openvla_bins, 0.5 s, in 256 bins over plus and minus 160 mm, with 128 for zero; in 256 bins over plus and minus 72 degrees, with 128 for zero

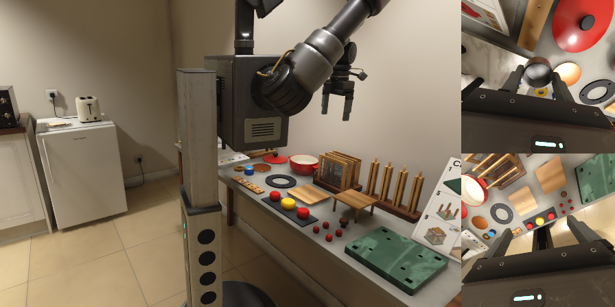R 378 -143 1017, 0 94 33, 31 32 -90, 110. L 122 -81 1594, 0 95 33, 68 24 -69, 57. Base. Camera 587, 0 -94 -33

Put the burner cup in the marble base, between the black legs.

128 128 128 128 128 128 255 35 134 180 128 76 110 109 128 128 128
